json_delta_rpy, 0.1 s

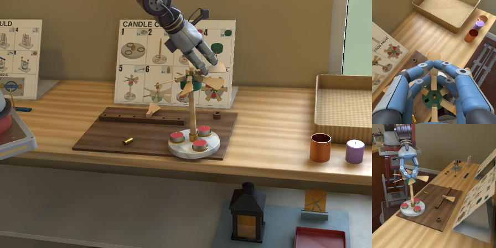R 754 3 253, 56 -3 -83, -13 -99 -6, 0, tips 18 -7 146, 18 6 146, -18 12 146, -18 -13 146. Base. Camera 59 -1078 731, 44 77 -45, 85 -52 -7

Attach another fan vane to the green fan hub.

{"arm": {"position": {"x": 0.1, "y": 0.0, "z": -1.4}}}
